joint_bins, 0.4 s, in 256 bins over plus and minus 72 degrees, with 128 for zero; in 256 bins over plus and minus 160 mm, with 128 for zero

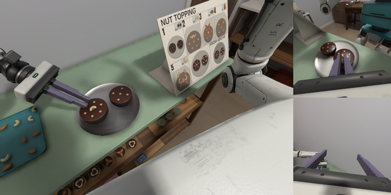R joints 52 34 5 140 -114 87 20, 447 -153 429, 79 61 -7, 61 -79 4, 128. L joints 75 27 -76 62 -52 92 -92, 468 51 72, -46 -65 -60, -82 58 0, 13. Torso joints 303. Camera 137 -33 444, 54 -26 -80, -44 -90 0

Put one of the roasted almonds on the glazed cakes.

128 128 128 128 128 128 128 255 126 128 128 127 127 127 126 23 128
